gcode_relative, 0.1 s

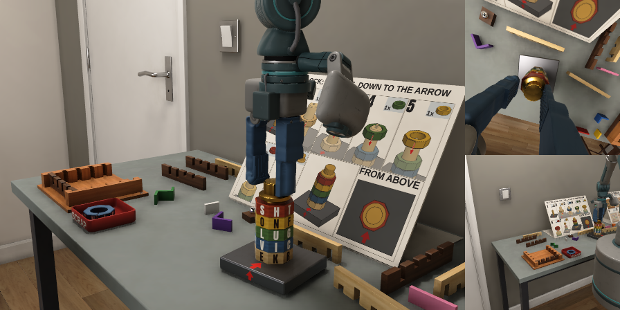R 611 -51 136, 0 -1 -100, 48 -88 1, 42. Base. Camera 421 -676 340, 18 95 -24, 98 -19 0

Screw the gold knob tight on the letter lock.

G91 G1 X1.1 Y-0.4 Z0.7 A0.0 B0.1 C4.5 S42.1
